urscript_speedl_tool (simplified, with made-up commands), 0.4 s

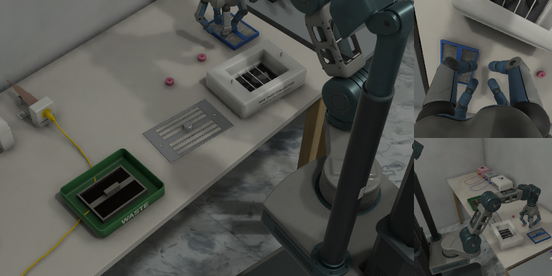R 49 1209 1462, 0 100 0, -97 0 -23, 39, tips 0 -29 158, 29 0 157, 0 29 157, -29 0 157. Camera 1290, 1 75 66, 100 -1 0

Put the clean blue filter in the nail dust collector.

speedl(in_tool([-0.130, -0.104, 0.027, 0.00, 0.01, 0.52]), a=5)
rq_move(192)
set_thumb([0.000, 0.000, 0.000])
set_index([0.000, 0.000, 0.000])
set_middle([0.000, 0.000, 0.000])
set_ring([0.000, 0.000, 0.000])
